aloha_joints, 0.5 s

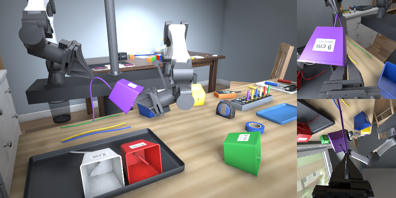R joints 2 19 103 32 25 -42, 447 -143 211, 15 91 -38, -91 27 30, 1. L joints 17 65 64 53 20 87, 471 -7 125, -28 -90 -34, -95 30 -1, 1. Camera 1145 -143 364, -90 26 -34, 29 96 -3
[0.293, 1.129, 1.121, 0.926, 0.351, 1.527, 0.01, 0.039, 0.336, 1.794, 0.556, 0.434, -0.741, 0.02]

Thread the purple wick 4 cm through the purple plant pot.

[0.293, 1.129, 1.121, 0.926, 0.351, 1.527, 0.00, 0.046, 0.336, 1.794, 0.559, 0.408, -0.740, 0.00]
